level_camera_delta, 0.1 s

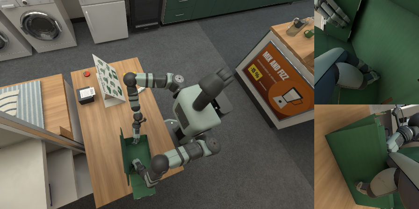R -73 1161 228, -39 89 -25, 30 -14 -94, 34, tips 13 29 103, 18 78 106, 3 74 105, -10 71 102. L -54 1179 35, -31 93 -19, 40 -6 -92, 0, tips 21 -32 104, 18 -40 105, 3 -36 100, -10 -38 100. Base. Camera 1197, 8 91 41, 100 -9 0

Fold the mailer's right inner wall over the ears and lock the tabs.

R500499498500500500485t503527487i499480500m500493499r500503500 L500502501500500500500t496471485i496526483m500501499r500500500 B500500500
